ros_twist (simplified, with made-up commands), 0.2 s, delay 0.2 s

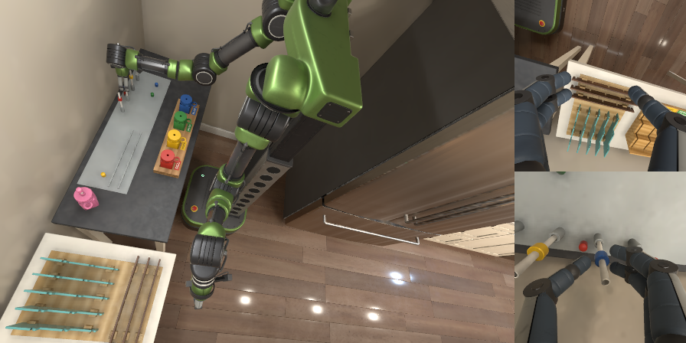R 642 -182 952, -2 7 -100, -27 96 7, 22, tips 0 -20 145, 12 20 147, -12 19 146. L 117 632 1151, 0 0 -100, -22 97 0, 70, tips 0 44 146, 12 -43 147, -12 -43 147. Base. Camera 213 655 2012, -24 -46 -85, -94 -13 33

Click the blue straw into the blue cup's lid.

right_twist: {linear: {x: 0.000, y: 0.000, z: 0.000}, angular: {x: 0.00, y: 0.00, z: 0.00}}
right_gripper: {position: 0.011}
right_thumb: {thumb_x: 0.000, thumb_y: 0.010, thumb_z: 0.000}
right_index: {index_x: 0.000, index_y: -0.011, index_z: -0.002}
right_middle: {middle_x: 0.000, middle_y: -0.008, middle_z: 0.000}
left_twist: {linear: {x: 0.000, y: 0.000, z: 0.000}, angular: {x: 0.00, y: 0.00, z: 0.00}}
left_gripper: {position: 0.070}
left_thumb: {thumb_x: 0.000, thumb_y: 0.000, thumb_z: 0.000}
left_index: {index_x: 0.000, index_y: 0.000, index_z: 0.000}
left_middle: {middle_x: 0.000, middle_y: 0.000, middle_z: 0.000}
cmd_vel: {linear: {x: 0.000, y: 0.000}, angular: {z: 0.00}}
